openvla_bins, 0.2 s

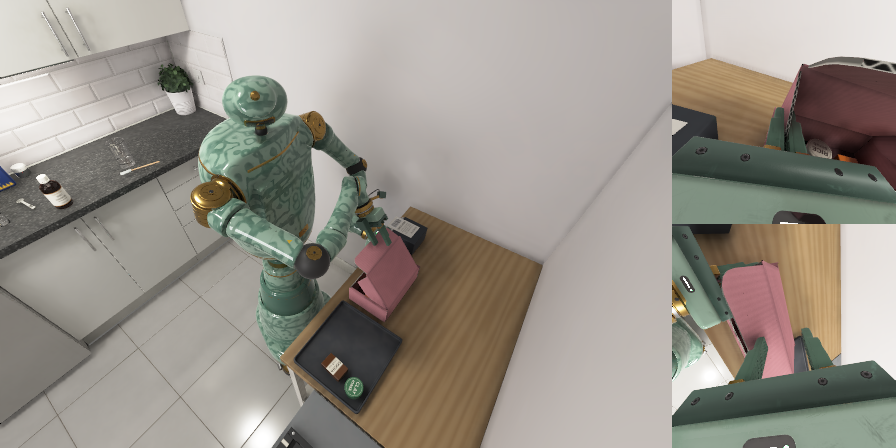R 152 59 1022, 47 81 34, 64 -5 -77, 48. L 240 101 1139, 81 50 -30, -57 55 -60, 3. Base. Camera 1003, -1 -70 -71

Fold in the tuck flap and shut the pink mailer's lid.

129 135 134 134 123 135 113 128 128 128 128 128 128 10 128 128 128
